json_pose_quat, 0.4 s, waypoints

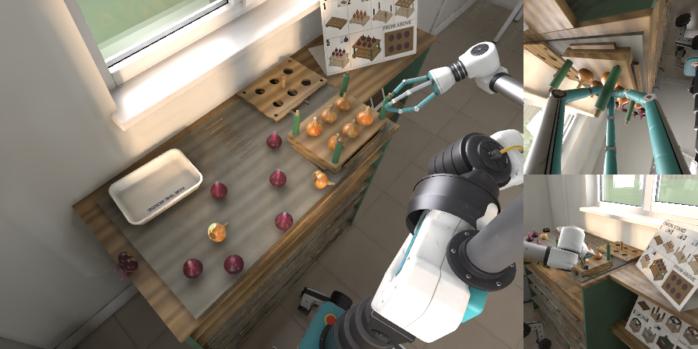R 259 -625 118, 62 54 -57, -63 78 4, 13, tips 0 -24 200, 5 4 200, -8 5 201. Base. Camera 136 308 969, 32 -46 -83, -83 -56 -1
{"arm": {"position": [0.259, -0.625, 0.118], "rotation": [0.432, -0.286, 0.838, 0.172], "gripper": 0.013, "thumb": [0.000, -0.024, 0.200], "index": [0.005, 0.004, 0.200], "middle": [-0.008, 0.005, 0.201]}, "base": [0.000, 0.000, 0.000]}

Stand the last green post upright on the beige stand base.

{"arm": {"position": [0.259, -0.625, 0.112], "rotation": [0.431, -0.286, 0.838, 0.172], "gripper": 0.000, "thumb": [0.000, -0.009, 0.196], "index": [0.003, -0.004, 0.198], "middle": [-0.002, -0.009, 0.197]}}
